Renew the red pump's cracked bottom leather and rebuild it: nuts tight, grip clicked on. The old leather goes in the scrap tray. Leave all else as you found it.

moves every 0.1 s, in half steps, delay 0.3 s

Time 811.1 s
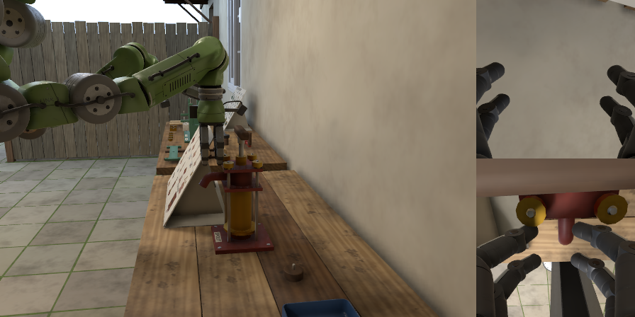C515 R480563489500600499513500401033t518475647i518524646m482524647r482476646e423520441 L477528543581541542453500588102t519559646i518441647m482441647r482558647e360541504

hold
R500500498
hold
hold
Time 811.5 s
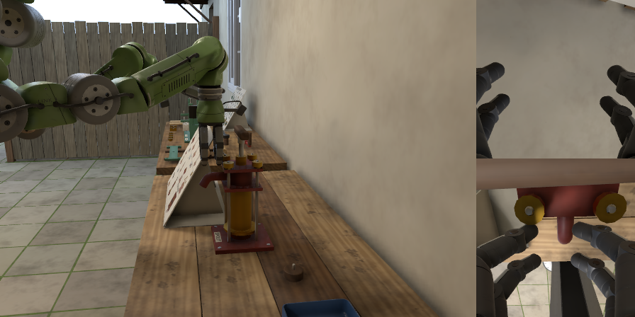C515 R480563488500600500514500401033t518475647i518524646m482524647r482476646e423521440 L476528543581541543453500588102t519559646i518441647m482441647r482558647e360541504

R499496508500494498500
R500496518500486498500
R506498523500478500500
R514500517500472500500
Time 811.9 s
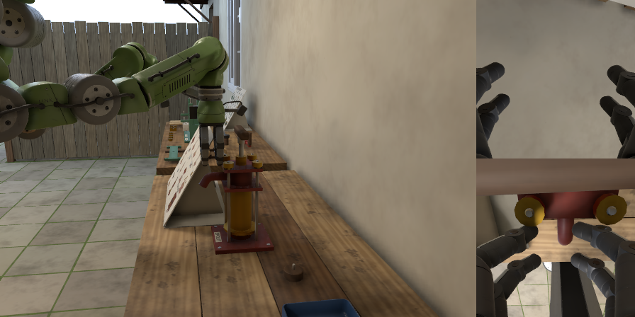C515 R480564488500600500514500401033t518475647i518524646m482524647r482476646e423521440 L476528543581541542453500588102t519559646i518441647m482441647r482558647e360541504

R521500510500466500500
R520500504500468500500
R510498499502480500500
R502498496
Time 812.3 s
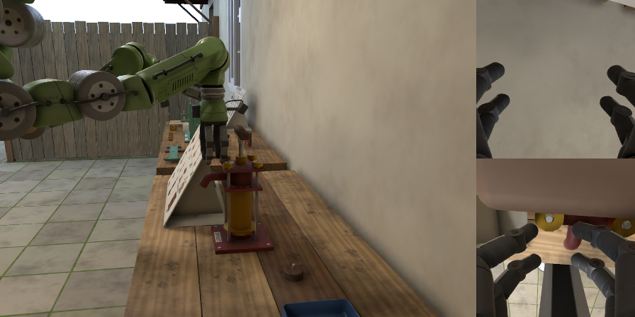C515 R483563493500600500531500405033t518475647i518524646m482524647r482476646e426518444 L476528543581541543453500588102t519559646i518441647m482441647r482558647e360541504

hold
R498498498500500498500
Rt500503500i500498500m500497500r500502500
R498498500500502500500t500509500i500492500m500492500r500508500
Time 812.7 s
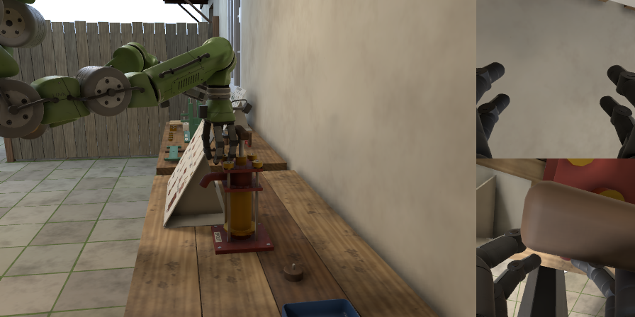C515 R485564493500600500542500409033t518475647i518524646m482524647r482476646e428517444 L477528543581541542453500588102t519559646i518441647m482441647r482558647e360541504

R498498500500504500500t500512500i500488500m500488500r500511500
R498498498500504500500t500503499i500496499m500495499r500504499
R498500496500504500500t500515492i500479490m500481490r500519491
R498500496500504500500t500528483i500461475m500465477r500534478
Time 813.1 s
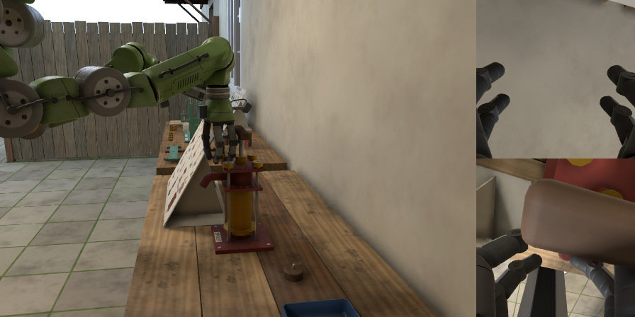C515 R485563493500600500542500409024t518480647i518520647m482520647r482480646e427517444 L476528543581541543453500588102t519559646i518441647m482441647r482558647e360541504

R498498498t500537476i500453465m500460468r500541469
R498498498500502500500t500536478i500454467m500468476r500532476
R496496498500506500500t500537478i500452467m500467476r500534476
R494496497500520498500i500452466
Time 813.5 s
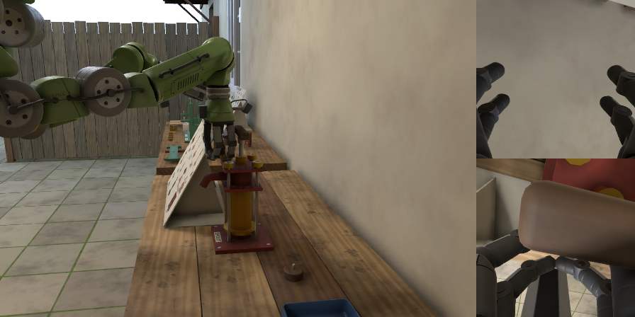C515 R485564493500600500539500408020t518482646i518517645m482504640r482494640e428517444 L477528543581541542453500588102t519559646i518441647m482441647r482558647e360541504

R494496501500532498500
R492496501500538500500
R492496503502542500500
R494496503502542500500
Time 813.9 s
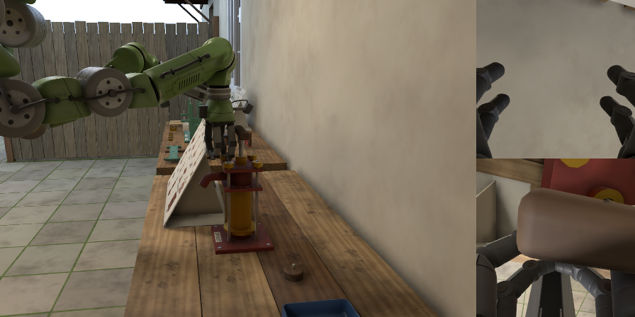C515 R486564494501600500531500405018t518483645i518517645m482504640r482495641e428518445 L477528543581541542453500588102t519559646i518441647m482441647r482558647e360541504

R494496503500538500500
R494496501500526500500
R494496499
hold
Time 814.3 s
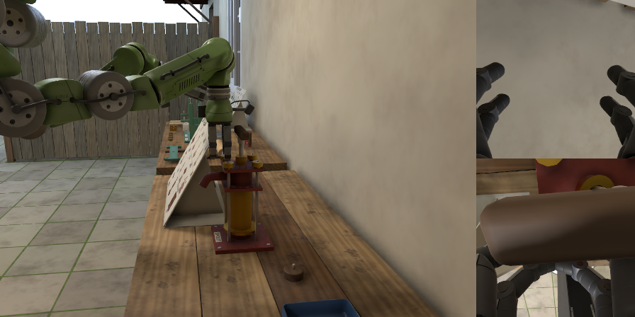C515 R485564495500600500503500400018t518483645i518517645m482504640r482495641e428519446 L477528543581541542453500588102t519559646i518441647m482441647r482558647e360541504

hold
R496494498500500500500t500528485i500461477m500473482r500527482
R496494498500498500500t500510496i500485495m500490495r500510495
R496494498500496500500t500499500i500500501m500500501r500500501
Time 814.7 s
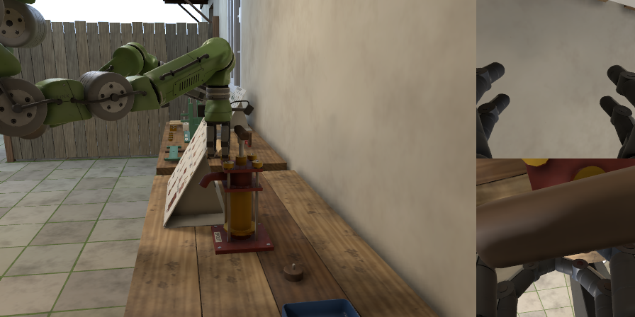C515 R485564495500600500496500400018t518483645i518517645m482504640r482495641e428520446 L477528543581541542453500588102t519559646i518441647m482441647r482558647e360541504

R496496496502492500500t500499500i500501500m500501500r500499500
R496498496502480500500t500499499i500501499m500501499r500499499
R497500494500468498500t500499499i500501499m500501499r500499499
R499500492500460498500t500497500i500503500m500503500r500497500
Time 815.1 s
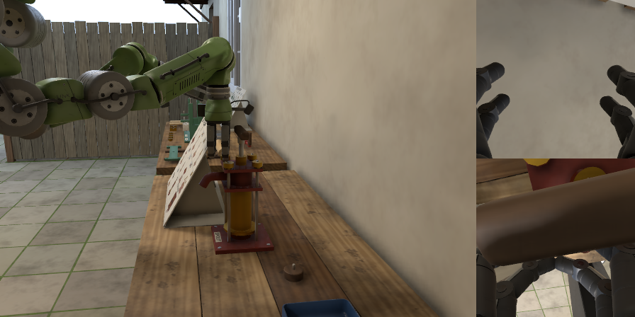C515 R485563495500600500498500400022t518481646i518519646m482506642r482493642e428519446 L476528543581541542453500588102t519559646i518441647m482441647r482558647e360541504

R499498492500458500500i500503500
R501498492500458500500
R501498492500462500500i500501500m500509502r500492502
R501498492500476500500t500499501m500512504r500490504
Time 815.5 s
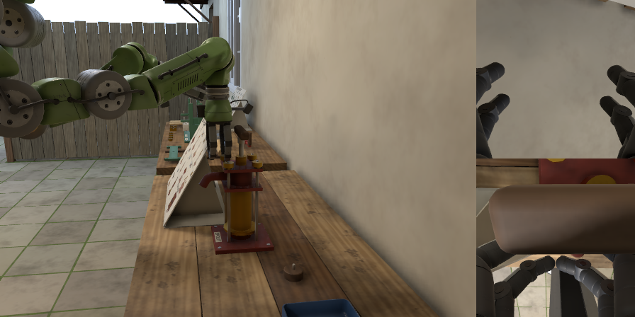C515 R485564494501600500521500402027t518478645i518521646m482508641r482491642e427519445 L476528543581541542453500588102t519559646i518441647m482441647r482558647e360541504

R498498496i500501501m500512504r500489504
Rm500508503
Rt501499500r500495501
Rm500503501
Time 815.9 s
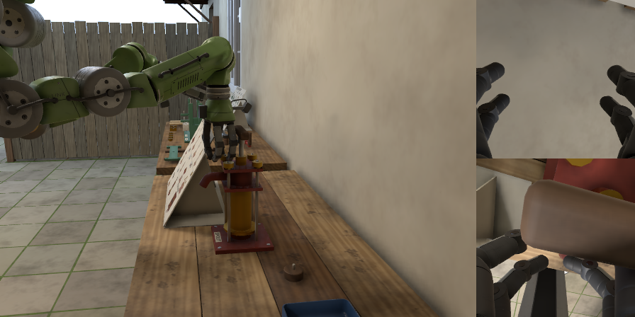C515 R485563493500600500542500409030t518477646i518523646m482518644r482482645e427517444 L476528543581541542453500588102t519559646i518441647m482441647r482558647e360541504

hold
hold
R496498498
hold
hold
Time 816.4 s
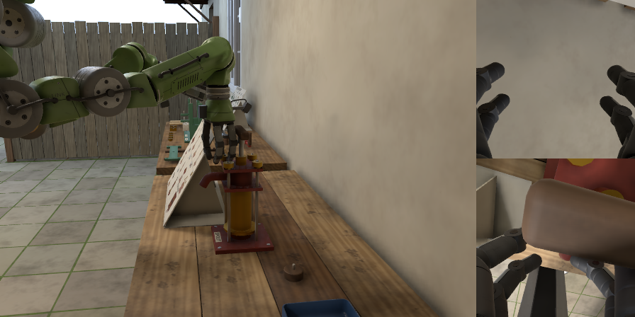C515 R485563493500600500542500409032t519476646i518524647m482524647r482476646e427517444 L476528543581541542453500588102t519559646i518441647m482441647r482558647e360541504

hold
R498498498500502500500t500505500i500494500m500494500r500505500
R498498498500504500500t500510500i500489500m500489500r500511500
R498498498500504500500t500511500i500489500m500489500r500511500
Rt500506498i500489496m500490496r500510497
R498500498500504500500t500520489i500469483m500473484r500526485
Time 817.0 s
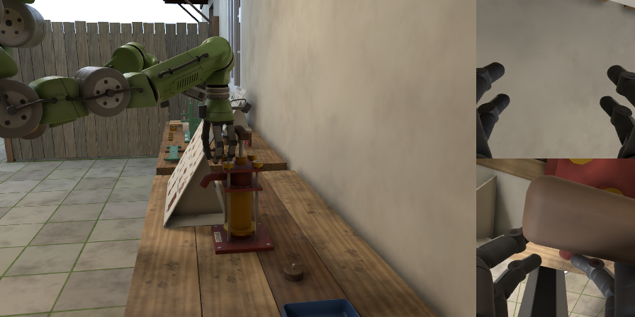C515 R485563493500600500541500409027t519478646i518521647m482522647r482478646e427517444 L476528543581541543453500588102t519559646i518441647m482441647r482558647e360541504

Rt500533479i500454466m500461470r500539470
Rt500536477i500452463m500465472r500535472
R498496500500506500500t500537477i500451463m500465474r500535473
R498496502500520498500
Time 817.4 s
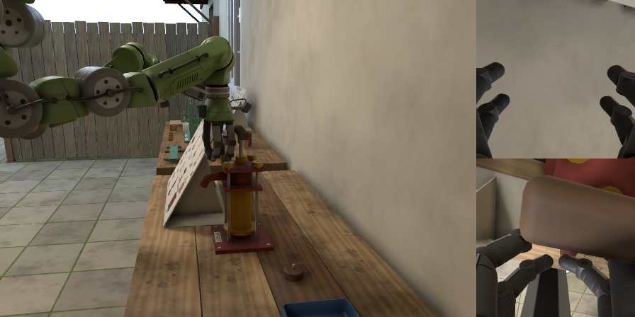C515 R485563493500600500539500408019t519482646i518517646m482505641r482494641e427518444 L476528543581541542453500588102t519559646i518441647m482441647r482558647e360541504

R498496502500530498500t500536478r500535474
R498496502500528500500
R498496502500522500500
R498496500500516500500
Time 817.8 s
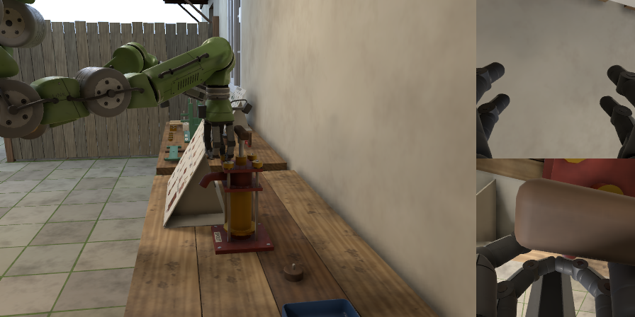C515 R485564494500600500531500405018t518483645i518517646m482504640r482495641e427518445 L476528543581541543453500588102t519559646i518441647m482441647r482558647e360541504

R498496500502514500500
R498496500502516500500
R498498498500498500500
hold
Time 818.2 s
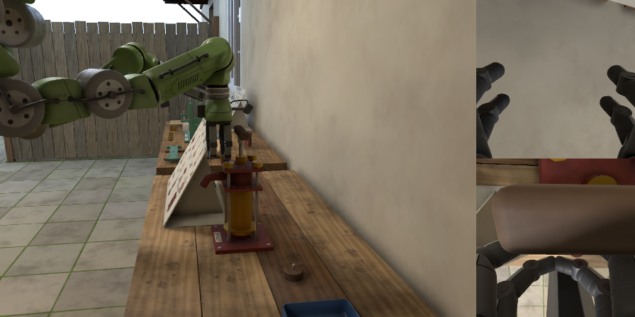C515 R485564494500600500519500402018t517483645i518517646m482504641r482495641e428518445 L476528543581541542453500588102t519559646i518441647m482441647r482558647e360541504

hold
hold
hold
Rt502530484i499457473m500471480r500530480
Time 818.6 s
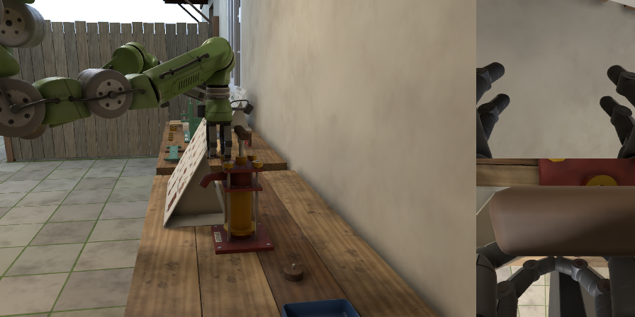C515 R485564494500600500519500402019t517482645i518517646m482504641r482495641e428518445 L476528543581541543453500588102t519559646i518441647m482441647r482558647e360541504

R498496498t501512495i499481493m500488494r500513494
R498494498t500499500i500500501m500500501r500501500
Rt500499500i500501500m500501500r500499500
R498494498t500499499i500501499m500501499r500499499
R496492498t500499499i500501499m500501499r500499499
R497472494500504498500t500496500i500504499m500506500r500494500
R495454484500506498500t501488501i500511500m500518504r500483503
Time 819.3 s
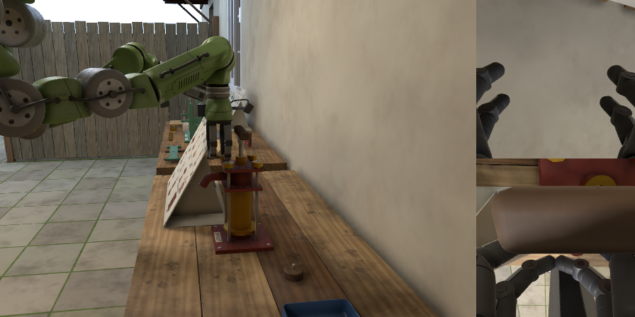C515 R485563494500600500518500402024t517479646i518520647m482506642r482492642e428518445 L476528543581541542453500588102t519559646i518441647m482441647r482558647e360541504

R495460449500506500500t501484501i500516500m500525504r500476504
R496484411500506502500t501484501i500516501m500526504r500475504
R502498388t501491500i500511500r500483502
R509500382t500497500m500510501
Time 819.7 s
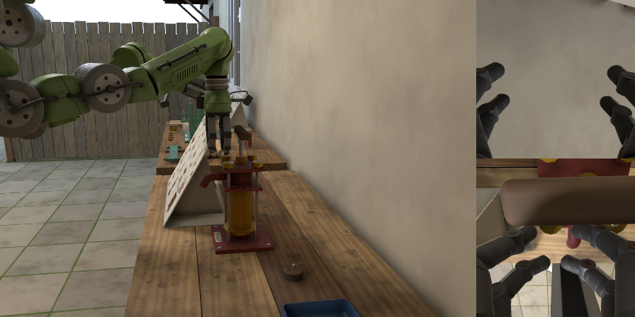C515 R485557492501600500515500401039t517471646i518527646m482517644r482482644e427516444 L476528543581541542453500588102t519559646i518441647m482441647r482558647e360541504

R513502385r500496500
R514504387e486508451
R514508389e490516455 Le504502500
R516514389
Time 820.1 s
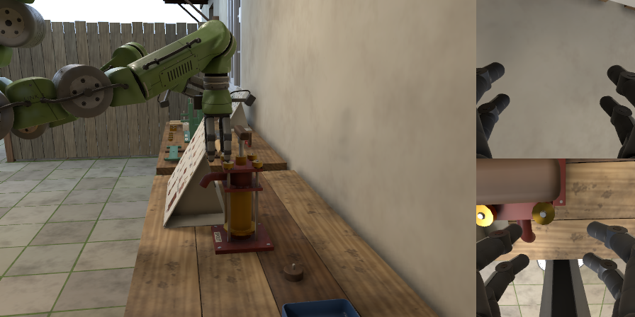C515 R486556470500600501513501401064t518460646i518540647m482538647r482462647e423516433 L476528543581541542453500589102t519559646i518441647m482441647r482558647e360541504

R520524395
R521532406498500500500
R517532427
R513524449
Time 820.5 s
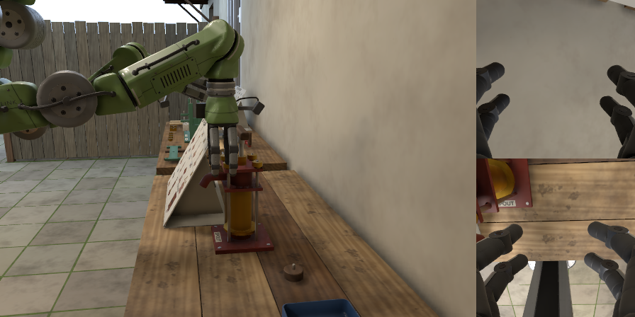C515 R489558447500600501513501401064t518460646i518540647m482539647r482461647e420519423 L476528543581541542453500589102t519559646i518441647m482441647r482558647e360541504

R504514474
R501504492
hold
hold
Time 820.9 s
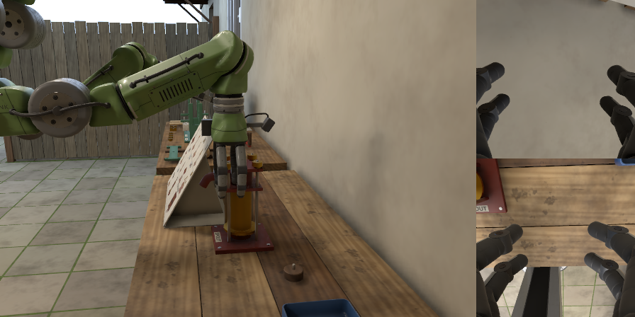C515 R493564434500600500513500401064t518460646i518540647m482539647r482461647e420522417 L477528542581541543453500588102t519559646i518441647m482441647r482558647e360541504

hold
hold
hold
hold
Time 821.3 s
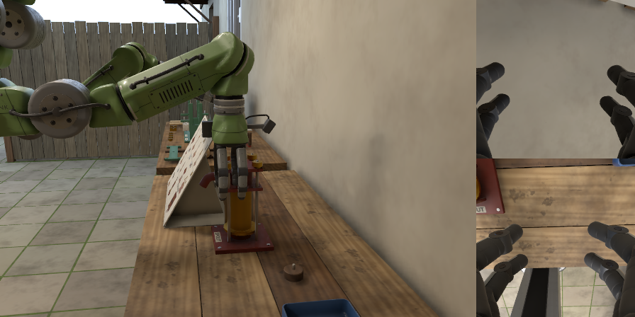C515 R493564433500600500513500401064t518460646i518540647m482539647r482461647e420522417 L476528543581541543453500588102t519559646i518441647m482441647r482558647e360541504

hold
hold
hold
hold
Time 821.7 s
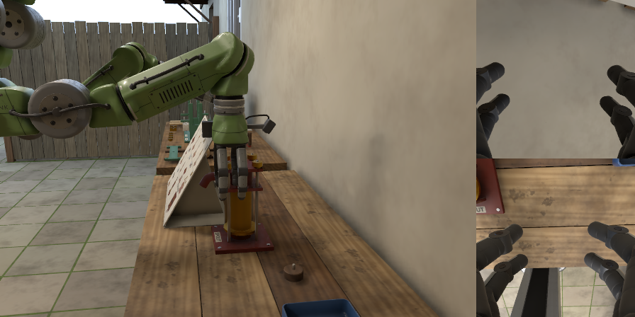C515 R493564433500600500513500401064t518460646i518540647m482539647r482461647e420522417 L477528543581541543453500588102t519559646i518441647m482441647r482558647e360541504

hold
hold
hold
hold
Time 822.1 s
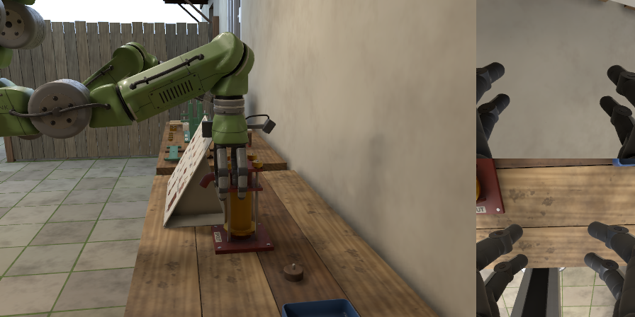C515 R493564433500600500513500401064t518460646i518540647m482539647r482461647e420522417 L476528543581541543453500588102t519559646i518441647m482441647r482558647e360541504

done
